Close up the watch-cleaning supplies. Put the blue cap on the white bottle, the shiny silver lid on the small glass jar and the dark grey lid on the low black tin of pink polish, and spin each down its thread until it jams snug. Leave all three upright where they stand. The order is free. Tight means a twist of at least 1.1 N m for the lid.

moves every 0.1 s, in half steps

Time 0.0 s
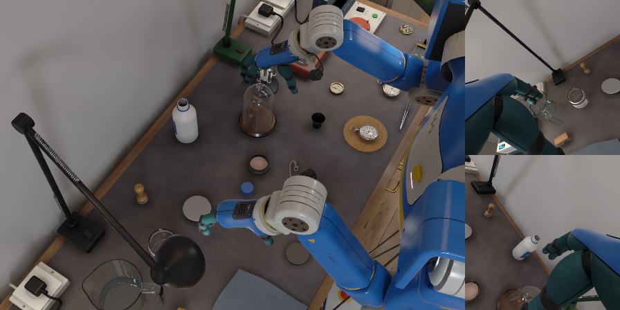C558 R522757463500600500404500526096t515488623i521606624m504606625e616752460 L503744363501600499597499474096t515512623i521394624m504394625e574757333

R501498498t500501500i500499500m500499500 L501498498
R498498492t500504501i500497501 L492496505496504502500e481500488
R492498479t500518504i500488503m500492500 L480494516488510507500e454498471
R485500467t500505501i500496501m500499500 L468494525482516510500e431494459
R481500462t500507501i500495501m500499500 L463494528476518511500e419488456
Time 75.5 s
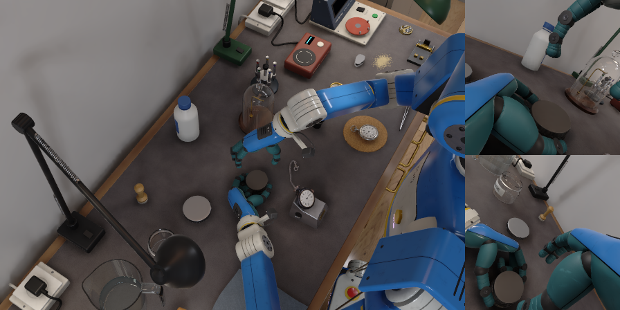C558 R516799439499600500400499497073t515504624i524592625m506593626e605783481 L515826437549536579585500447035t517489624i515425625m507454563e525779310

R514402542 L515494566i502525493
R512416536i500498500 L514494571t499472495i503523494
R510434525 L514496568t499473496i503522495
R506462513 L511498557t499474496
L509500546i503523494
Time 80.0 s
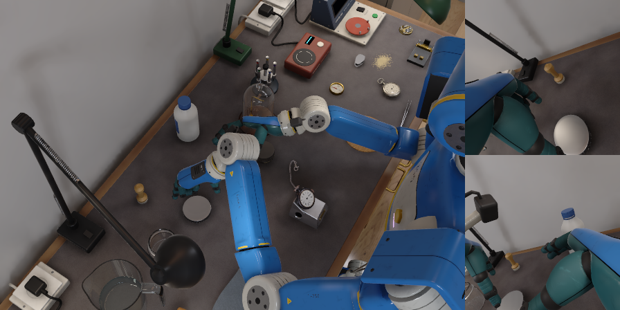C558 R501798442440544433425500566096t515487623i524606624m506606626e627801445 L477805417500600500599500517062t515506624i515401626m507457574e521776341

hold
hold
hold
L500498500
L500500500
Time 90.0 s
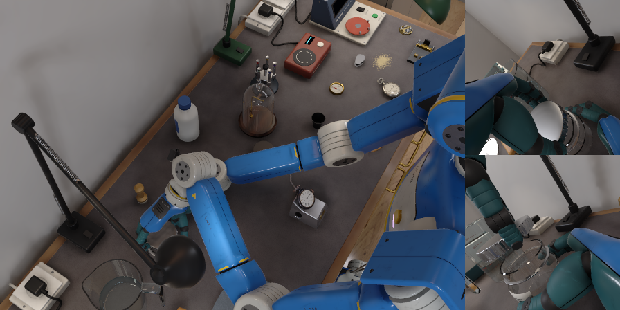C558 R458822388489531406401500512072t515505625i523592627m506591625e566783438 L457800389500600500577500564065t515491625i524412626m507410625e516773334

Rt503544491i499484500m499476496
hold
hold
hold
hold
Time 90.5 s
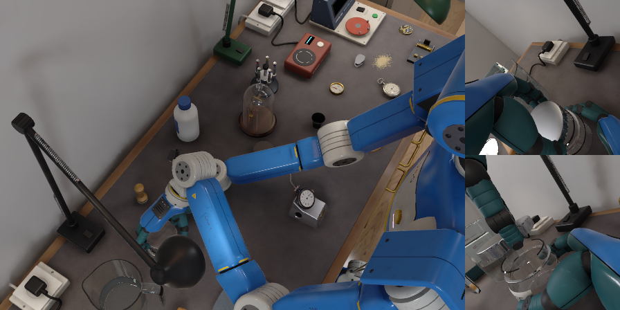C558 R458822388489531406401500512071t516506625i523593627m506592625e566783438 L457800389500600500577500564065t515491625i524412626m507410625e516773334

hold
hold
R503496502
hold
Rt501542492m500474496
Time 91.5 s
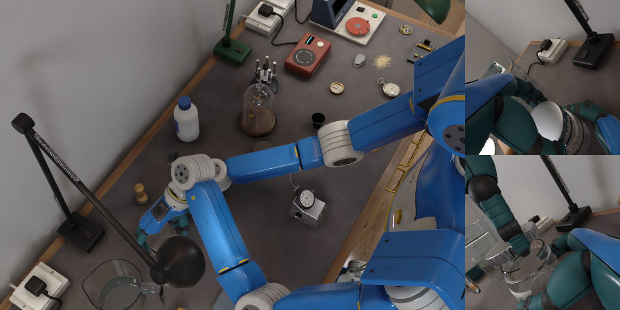C558 R458822388489531406401500512071t516506625i523593627m506592625e566783439 L456804389500600500577500564065t515491625i524412626m507410625e517773334

L499526502
L500522500
L502520501
hold
hold
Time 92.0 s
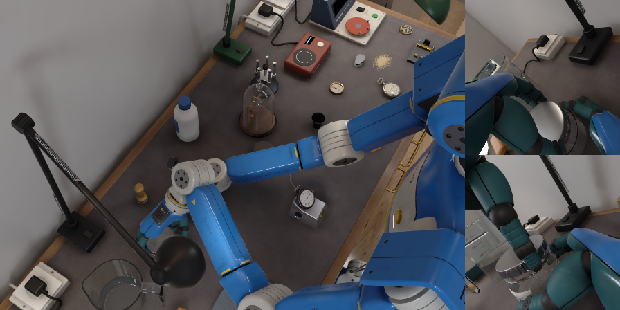C558 R458822388489531406401500512071t516506625i523593627m506592625e566783439 L456809389500600500577500564065t515491625i524412626m507410625e518775334

hold
L503500499503538499500t502469495i499511499m499518497
Rt500542492i500483501 L504500500503578499500t504457489i498518498m499524495e498504421
L506500499500604500500t504456489
L507500497500606500500t503455488i499519499m500525495
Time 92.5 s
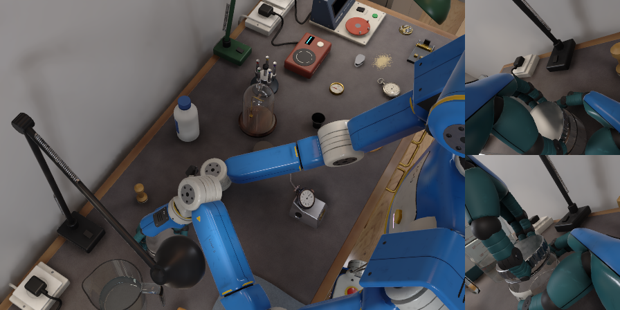C558 R458822388489531406401501512071t515507625i523593627m506592625e566783439 L457809389500600500595500530063t516491625i523413626m505411624e518775323

L504500498502606501500t502457489i499518499m501524495
L504500498502608501500t500464492i499514499m501520496e495470404
L502500497502608501500t499472496i499510500m501517498
R503496499 L502500494502606501500t498480498i499505500m501512499
L500500496502606501500t498488499i500501500m501508500
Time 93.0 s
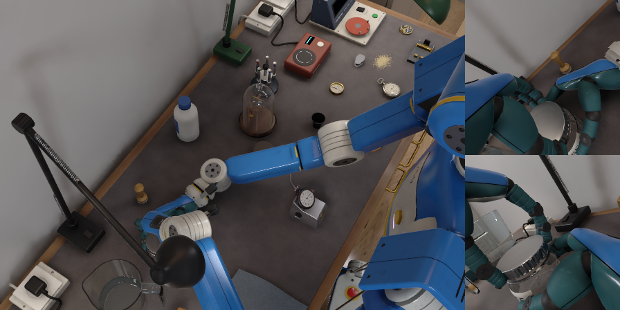C558 R458822388488531406401501512071t515507625i523593627m506592625e566783439 L458809389500600500580500441065t516492625i524414626m506411624e517769302

L500500496502606501500t498488499
L498500496502608501500t498477497i500505500m500512499
L496500495502606501500t500463493i499513499m500518497
L495500497502606501500t501453488i498518499m500523496
L495500497502606501500t500455489
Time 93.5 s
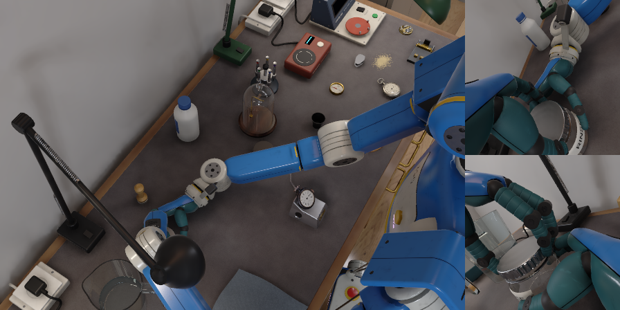C558 R458822388488531406401501513071t515507625i523594627m506593625e566783439 L458809387500600500508500400064t518491624i524414626m507412624e511759301

L496500500501608503500t498459491i498516499m500522496
L496500500501602503500t497464493i498514499m500520497
L496500502500570500500t496470495i499511500m500517498
L498500503500534500500t494478498i499506500m500513499
L499500502t494487499i499502500m500509499
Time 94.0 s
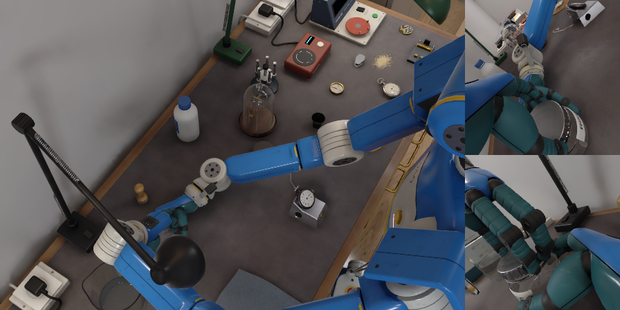C558 R458822389488531406401501513071t515507625i523594627m506593625e565783439 L457809387500600500453500412065t518492625i525413626m507411624e505755316

Lt494490500i499501500m500508500
Lt495482498i499504500m500511499
Lt498490500i500502500m500506500
Lt501500500i500501500m500501500
Lt500502500i500498500m500498500
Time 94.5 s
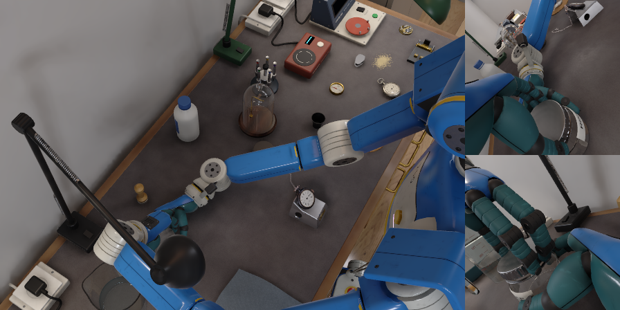C558 R458822389489531406401501512071t515507625i523593627m506593625e566783439 L457810387500600500453500412068t519494625i525412626m507410625e505755316

Lt499504500i500496500m500496500
Lt498511499i499491500m500490500
Lt497512499i499490500m499493500
Lt498506500i499496500m499498501
Lm499501500
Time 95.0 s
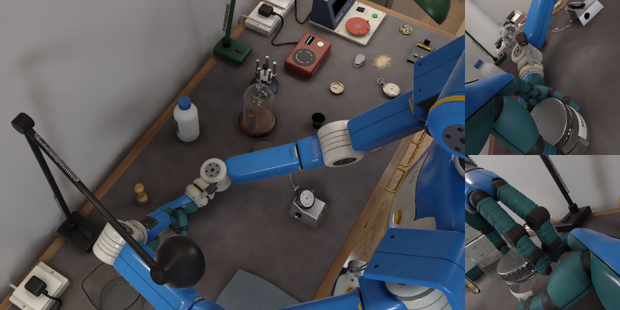C558 R458821388489531406401500512071t514507625i524593627m506593625e566783439 L457810387500600500452500412089t516505624i524401626m507402625e505755316

L502496501500476500500t499498500
L502496504500438500500m500501500
L504496505500404500500
L505494503500390500500
L506496506501390498500e538530441
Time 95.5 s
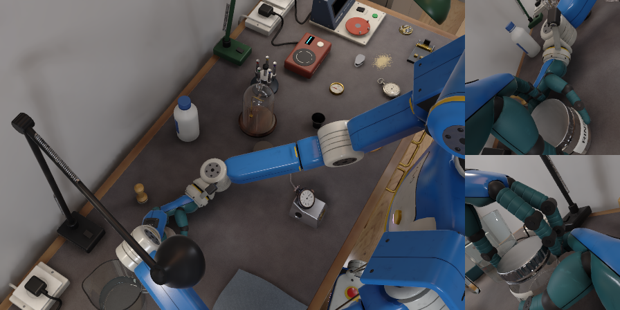C558 R458822388489531406401500512071t514507625i524593627m507593625e566783439 L457810388499600499511499401085t515503624i524403626m506403625e510758304

Rt503542492i499484501 L504496505501390498500e539542465
L503498507501390498500
L500496504500388500500
L500496504500386500500
L498498503500384500500i500500499
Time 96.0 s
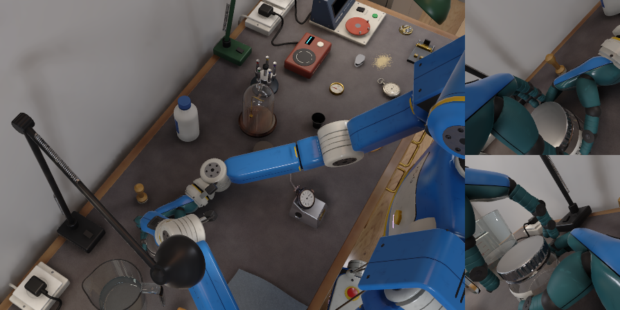C558 R458822388489531406401500512071t514507625i524593627m506593625e566783439 L457810389501600500584499446085t515503624i524403626m507404625e517768301

L498498503500384500500
L499498502499384502500
L497498501497384501500
L498498499498384499500
L500498500498400499500t500489500i500511500m500510500
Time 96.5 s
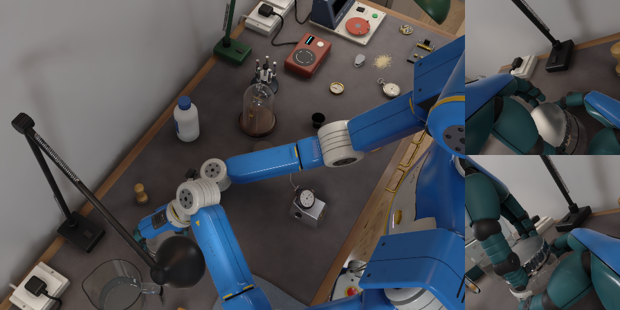C558 R458822388489531406401500512071t514507625i524593627m506593625e566783439 L456810389500600501593499536084t515503624i524404625m507404625e519776322

L502498501497438501500t500487500i500513500m500512500
L503498499496474500500t500496500i500502500m500501500
Lt501486501i499504501m500504500
Lt502469497i499513500m499513498
Lt503455491i498521498m499521496
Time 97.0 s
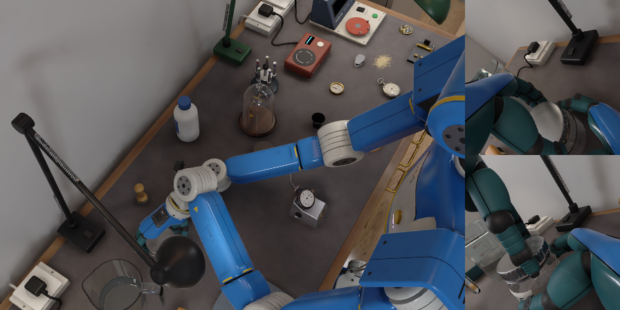C558 R458822388489531406401500512071t515507625i523593627m506593625e566783439 L456810389500600500585500553065t515492625i524414626m506411625e519776330

L503498499500514500500
L503498499500544500500t503455488i498523497m500525495
Rt504542492 L503498499500574500500t502457489i498522497m500524495e496494424
L504498498500590500500t501460491i499520498m500522496
L504498498502594501500t499467494i499516498m500517497
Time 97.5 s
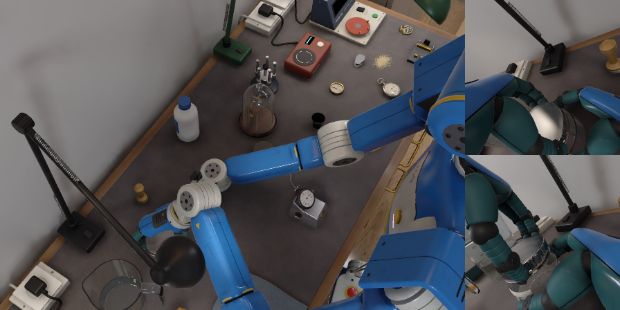C558 R458822388489531406401500512071t516507625i523594627m506593625e566783438 L456810389501600500599499510063t517492625i524416626m506412625e519776320

L504498498502596501500t498475496i499511499m501513498
L504498498501596503500t498483499i499506500m501509499
L502498497501596503500t497491500i499501500m501504500
L502498497502596501500t497493500i499500500m501503500
L501500498502596501500t497486500i499503500m500505500
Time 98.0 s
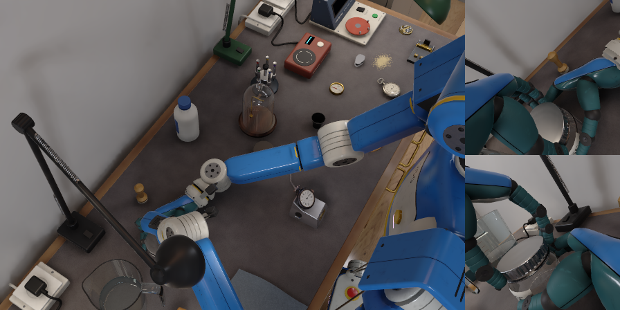C558 R458822388488531406401500512071t516507625i523594627m506593625e566783438 L457810389501600499579499438066t516495624i524415625m507412625e518770303

L499500497503588502500t498473497i499510499m500511498
Rt501542492 L497498498503570502500t500458491i498517498m500519496
L497498498502554501500t500452488i498520497m500521495
L497498501501544503500
R504496500499498502500 L497498501501542503500
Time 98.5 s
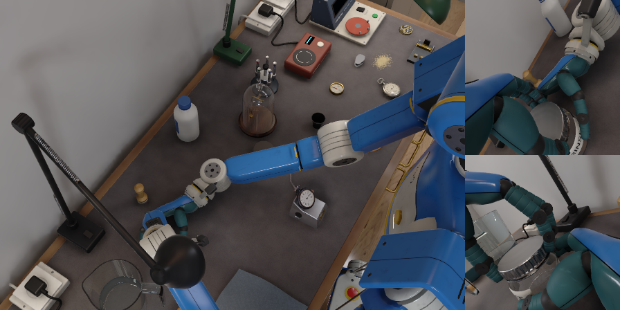C558 R457822389488531406401501513071t516507625i523594627m506593625e566783439 L457810388501600499540499408063t520492624i524416625m506413625e514763300

L498498499503542502500t496454488
R506494499 L498498499502544501500t494455488
L497498501502544501500
L499498502501546503500t490456488i499521497m501521495
Rt499540492i500482501 L499500502502546501500t488456488
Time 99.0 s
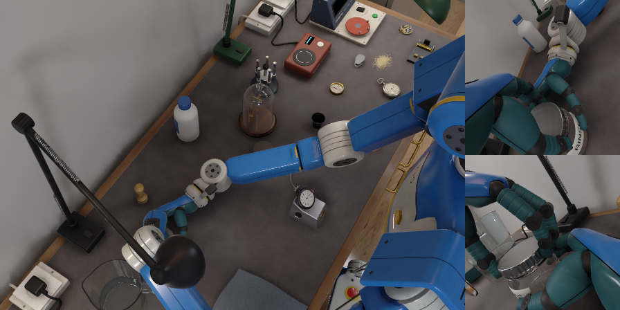C558 R457822389487531406401500514071t518508625i522595627m505593625e566783438 L457810388501600499509499400060t525490624i523417625m505414625e511761303

L499500502502540501500t486457488
Rt497540491i501481501 L499500502502526501500t484457488m501521496
hold
Lt482457488i500519498
hold
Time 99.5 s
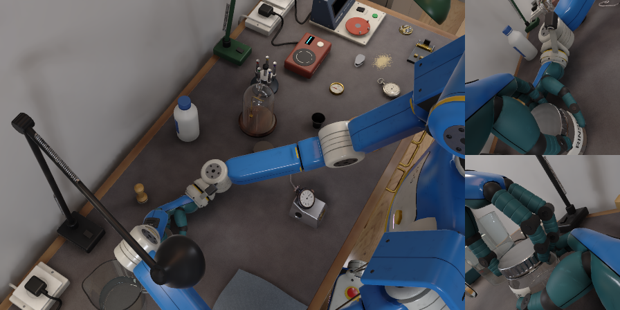C558 R457822389486531406401501515071t518509625i523596626m505594625e566784438 L458810388501600499497499400059t525490624i524418625m504413625e510760306

Rt495539491m501471496 Lt487461490i500516498m502519496
Lt494485499i498505500m501508499
R509496496 Lt503502500i498496500m499500500
L493500500t502504500i498494500m499498500
Lt500506500i499493500m499496500
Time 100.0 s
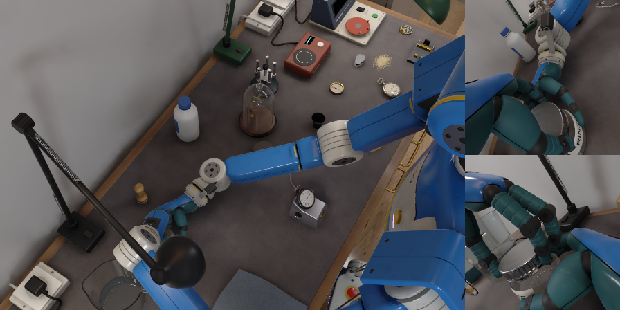C558 R457822389488531406401501513071t514509625i524595626m507595625e565783439 L457811388501600500495500400065t528493624i524414625m505411625e510760306

Lt493516500i499486500m499486500
L502496501502502501500t489515499i499485499m501486500
Lt490508500i500492500m501494500
Lt494499500i501500500m501503500
Rt503539492i498483501 L502496501500476500500m501505500
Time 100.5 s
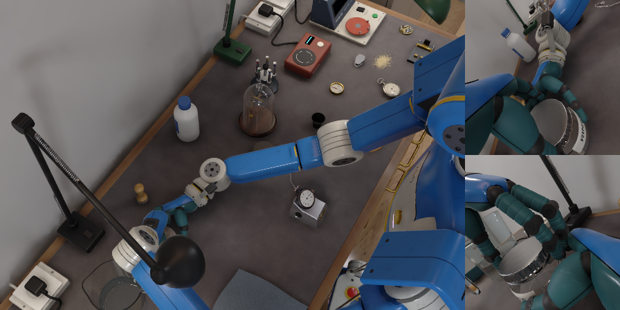C558 R458821388489531406401500512071t512508624i525594627m508594625e565783439 L457810388500600500494500400088t516505624i524402626m506402625e510760306

L503494502500444500500t499497500i500502500
L503494502500420500500i500501500
L503492502500418500500t499496500i500503500m500504500
Rt504540492 L502494504500440500500t500487500i500512500m500512500e509502482
L501496503500470500500m500512500
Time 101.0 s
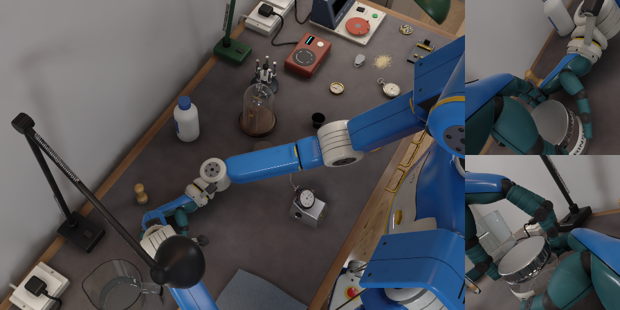C558 R458821389489531406401500512071t513508625i524594627m507594625e565783439 L457810388500600500546500411070t515497624i524411626m506411625e514762299

Lt500497500i499500500m500501500
Lt501486501i499502501m500503500
Lt502468497i499511500m499512498
L503496502t503455492i499520499m499520496
L503498502500512500500
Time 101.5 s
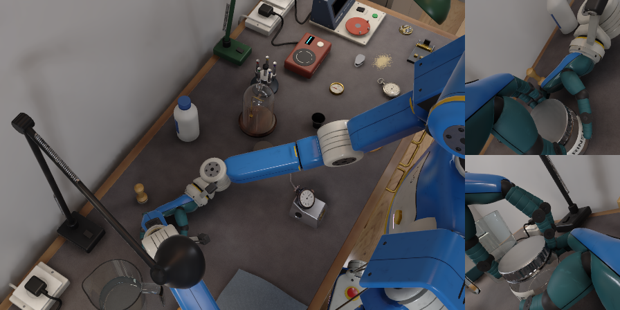C558 R458821389489531406401500512071t514508625i524594627m507594625e565783439 L457810388500600500547500412066t514493625i524413626m506413625e514762298

Rt504540492m498471495 L503498502500528500500t504454489i499522497m500523495
L503498502502542501500
L503498502502548501500t502455489
L505498503502548501500t499455489
Rm500473497 L507498504500550500500
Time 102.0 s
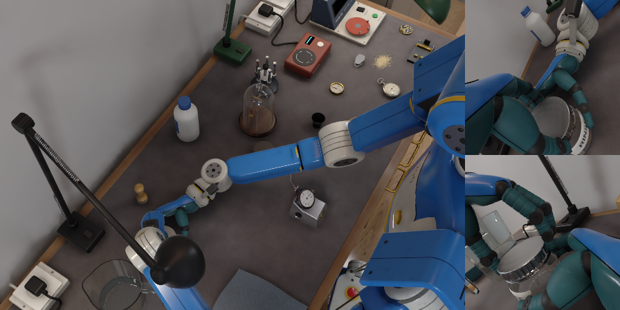C558 R458822389487531406401499513071t516506625i524593627m506592625e566784439 L456810387499600500518500402064t523492625i522412625m504415625e512760301

L510500504500552500500t493456489i500524498m501520496
L511500505501552498500
L512500503501540498500t489456489m503518496
Lt488456489
Lt486456489
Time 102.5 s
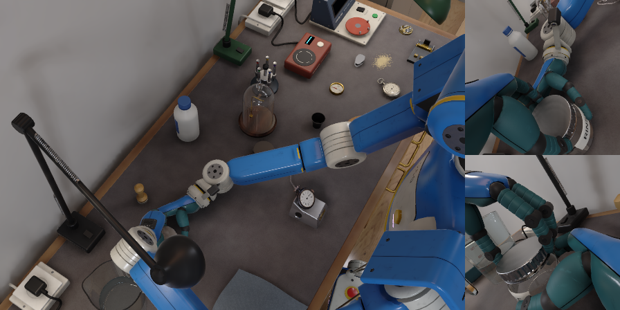C558 R458822389485531406401499515071t517505625i524592627m507591625e567785438 L455810388499600500495500400063t524492625i521411625m503416625e509759306

Lt485456488
Rt500544491i499486501m499476497
Lt495473497i501515500m503511498
Lt499495500i500503500m501502500
Lt501502500i500498500m500498500
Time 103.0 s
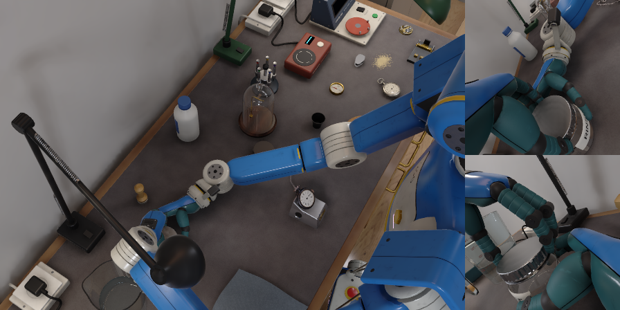C558 R458822389486531406401499515071t516505625i524592627m506591625e568785438 L456810388499600500495500400065t525493625i520411625m503416625e509759306

Lt500503500i500496500m500496500
Lt499508499i501492500m500493500
Lt495512499i501492501m502487500
Lt493508500i502495500m503491500
L503496502500502500500t494502500i502501500
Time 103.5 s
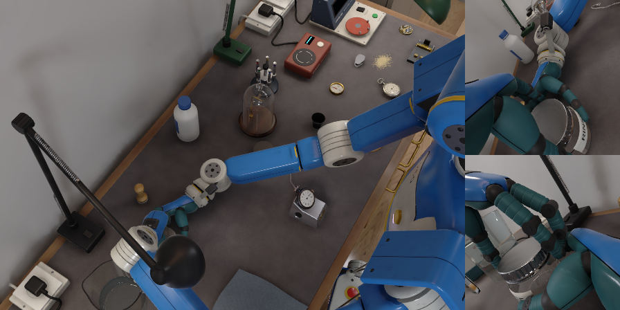C558 R458822388489531406401500512071t515506625i524593627m506592625e566783438 L457810388500600500491500400089t520506624i522401626m505403625e509759306

Rt500526498i500491501m500484499 L503492502t496498500i502502499
Rt500504500i500498500m500497500 L502484501t498498500
Rt500498500i500502500m500501500 L503474499
Rt500497500i500504500m500504500 L503464499
Rt500490499i500507499m500508500 L502462501
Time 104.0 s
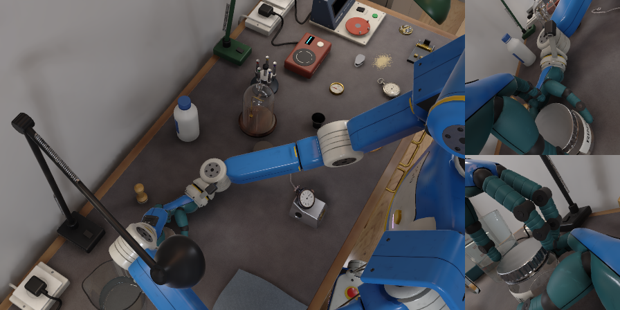C558 R458822388489531406401500512079t515502625i524597627m506595625e566783438 L457806388500600500490500400086t516504624i524403625m506402625e509757306

Rt500485498i500507498m500511500 L502474501
Rt500490499i500506498m500505500
Rt500497500i500505499
Ri500502500m500498500 Lt499499500
Rt500500501i500499501m500501500
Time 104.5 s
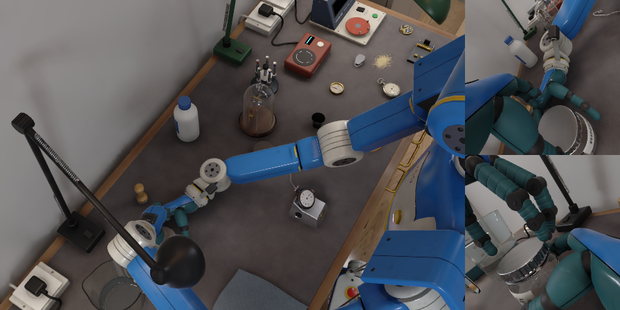C558 R458822388489531406401500512096t515491624i524605625m506602625e566783438 L457804388500600500490500400086t515504624i524403625m506402625e508756305

R504490517i500497501m500501500 L520494506500494500500
R507480538t500498500i500499500m500502500 L542490512500486500500
R509472556i500501500 L562484514500478500500
R512466562i500502500m500502500 L572482510500476500500
R516460565t500499500i500502500 L583478501500474500500
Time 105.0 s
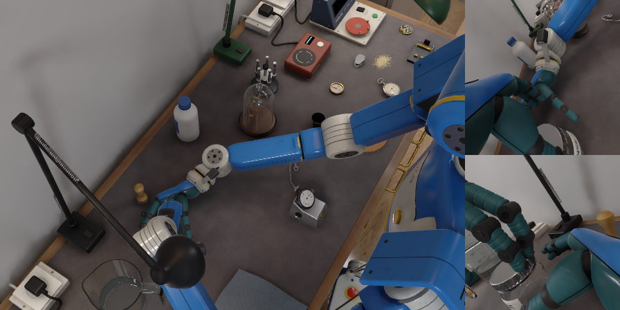C558 R459817398489531406401500512096t515489623i524604625m506604625e568784444 L468802390500600500504500400085t515503624i524403625m506402625e511758299

R520452562 L589478490500474500500
R527448555 L595476485500472500500
R530442550 L599476482500472500500
R531446541 L590478486501474498500
R527452532e526498545 L573482490499478497500
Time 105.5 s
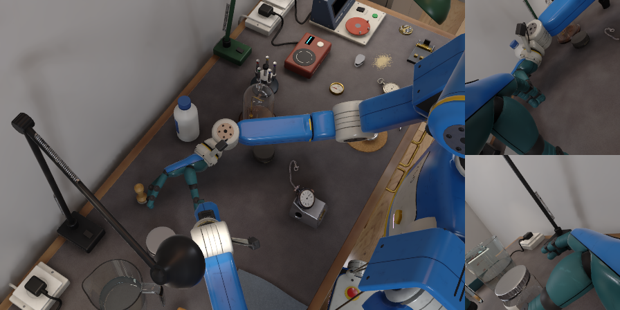C558 R465805410489531406401500512096t515488623i524605624m506605625e576786457 L489797387499600501526501403085t515503624i524403625m506402625e519758286

R519468519 L545488493
R510484511 L521494497498494499500
hold
hold
hold
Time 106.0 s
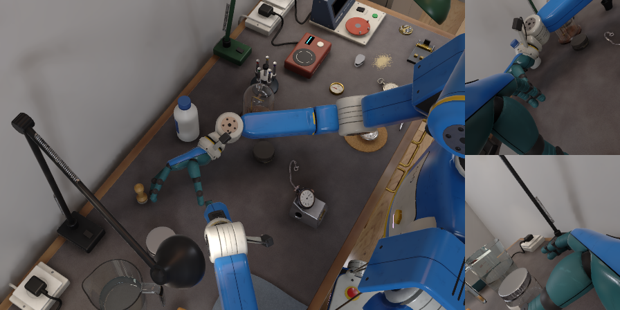C558 R466803412489531406401500512096t515488623i524605624m506605625e578785461 L493796386500600500530500405085t515503624i524403625m506402625e520759284

hold
hold
hold
hold
hold
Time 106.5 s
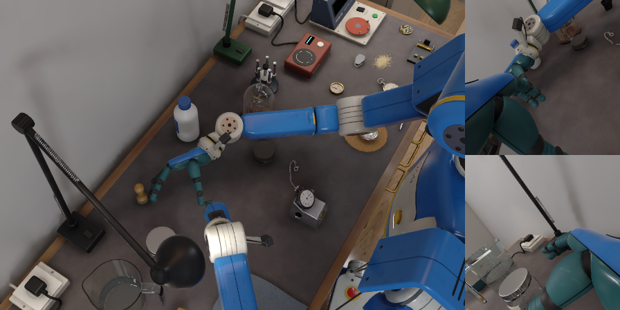C558 R466803412489531406401500512096t515488623i524605624m506605625e578785461 L493796386500600500530500405085t515503624i524403625m506402625e520759284

hold
hold
hold
hold
hold
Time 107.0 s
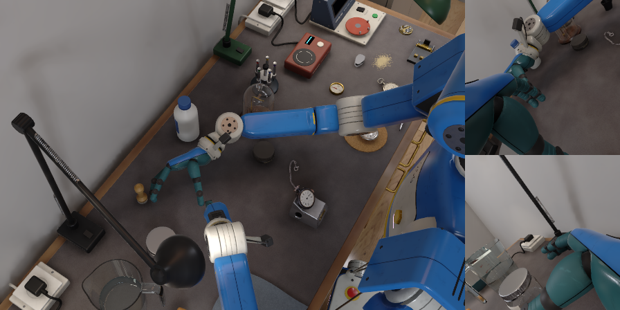C558 R466803412489531406401500512096t515488623i524605624m506605625e578785461 L493796386500600500530500405085t515503624i524403625m506402625e520759284

hold
hold
hold
hold
hold
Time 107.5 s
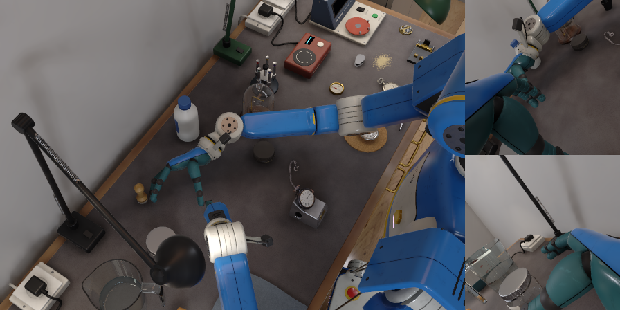C558 R466803412489531406401500512096t515488623i524605624m506605625e578785461 L493796386500600500530500405085t515503624i524403625m506402625e520759284

done
